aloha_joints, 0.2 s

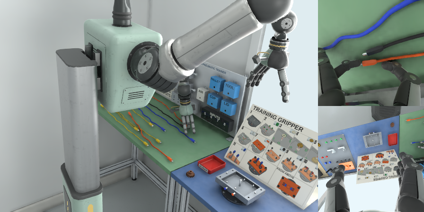R joints 151 44 -136 108 -80 38 51, 478 -312 1337, 0 0 -100, 0 100 0, 126, tips 0 -75 145, 23 74 147, 0 74 147, -23 74 147. L joints 78 37 -121 72 -40 2 14, 590 274 864, 13 -13 -98, 43 90 -6, 45, tips 0 33 130, 23 -102 130, 0 -30 131, -23 -102 130. Torso joints 913. Base. Camera -353 -964 1707, 47 78 -42, 87 -49 6
[1.354, 0.638, -2.110, 1.264, -0.699, 0.036, 0.250, 0.36, 0.000, 0.033, 0.130, 0.023, -0.102, 0.130, 0.000, -0.030, 0.131, -0.023, -0.102, 0.130, 2.635, 0.763, -2.373, 1.891, -1.402, 0.671, 0.882, 1.00, 0.000, -0.075, 0.145, 0.023, 0.074, 0.147, 0.000, 0.074, 0.147, -0.023, 0.074, 0.147, 0.913, 0.000, 0.000, 0.000]

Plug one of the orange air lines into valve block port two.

[1.384, 0.667, -2.111, 1.313, -0.720, 0.042, 0.226, 0.36, 0.000, 0.033, 0.130, 0.023, -0.103, 0.129, 0.000, -0.030, 0.131, -0.023, -0.103, 0.129, 2.636, 0.763, -2.373, 1.892, -1.402, 0.671, 0.883, 1.00, 0.000, -0.075, 0.145, 0.023, 0.074, 0.147, 0.000, 0.074, 0.147, -0.023, 0.074, 0.147, 0.913, 0.000, 0.000, 0.000]
